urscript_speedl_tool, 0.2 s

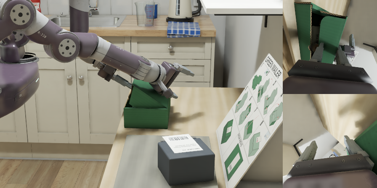R 139 466 1601, 67 42 61, -56 83 4, 89. L -27 450 1597, 84 53 -6, 53 -85 -4, 41. Base. Camera 1380, 0 30 95, 100 1 0

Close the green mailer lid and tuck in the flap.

speedl(in_tool([0.000, 0.000, 0.000, 0.00, 0.00, 0.00]), a=5) # right
rq_move(11) # right
speedl(in_tool([0.002, -0.024, 0.002, 0.05, 0.03, -0.02]), a=5) # left
rq_move(152) # left
set_base([0.000, 0.000, 0.00])
